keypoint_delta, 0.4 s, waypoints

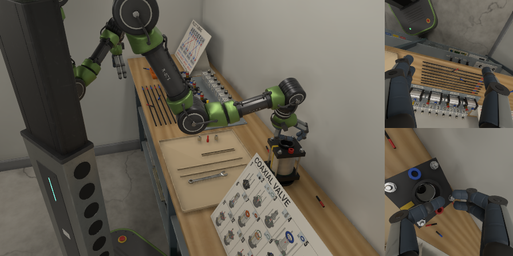R 400 716 1011, 55 83 11, 82 -52 -23, 13, tips 0 -16 129, 12 14 130, -12 15 131. L -361 644 1492, 0 100 0, -44 0 90, 126, tips 0 75 145, 12 -74 147, -12 -74 147. Base. Camera 1780, 0 55 83, 100 -1 0

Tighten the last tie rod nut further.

R556496495438520497425545474t500501500i500500499m500500500 L500500500 B500500500
